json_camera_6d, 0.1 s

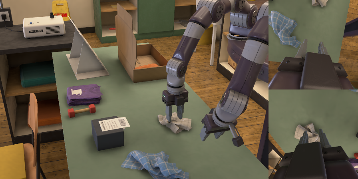R 167 113 1357, 2 88 48, -93 19 -30, 40. L 261 157 1122, -12 54 83, 97 -12 21, 41. Base. Camera 815, -1 -89 -47
{"right": {"position": [0.167, 0.113, 1.357], "rotation": [0.354, 0.440, -0.825, -0.935, 0.189, -0.301], "gripper": 0.040}, "left": {"position": [0.261, 0.157, 1.122], "rotation": [-0.216, -0.834, 0.509, 0.969, -0.120, 0.215], "gripper": 0.041}, "base": [0.000, 0.000, 0.000]}

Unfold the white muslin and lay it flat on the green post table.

{"right": {"position": [0.169, 0.132, 1.363], "rotation": [0.406, 0.427, -0.808, -0.913, 0.217, -0.344], "gripper": 0.040}, "left": {"position": [0.261, 0.157, 1.122], "rotation": [-0.216, -0.834, 0.507, 0.969, -0.121, 0.214], "gripper": 0.041}, "base": [0.000, 0.000, 0.000]}
